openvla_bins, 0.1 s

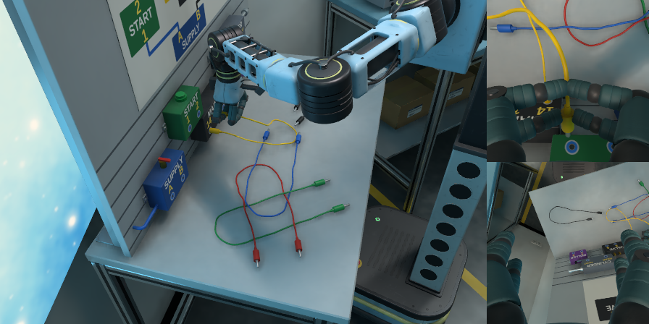R 314 -662 1007, 7 73 68, -53 61 -59, 112, tips 19 -66 131, 19 66 131, -19 66 131, -19 -66 131. L -30 -106 1125, 3 71 70, -30 67 -67, 0, tips 18 4 106, 19 -5 106, -19 -12 107, -19 11 107. Base. Camera 835, -7 -73 -68

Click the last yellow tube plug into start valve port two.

128 128 128 128 128 128 255 128 128 128 128 128 128 128 128 128 128 128 128 127 128 128 128 128 128 1 128 128 128 128 128 128 128 128 128 128 128 128 128 128 128
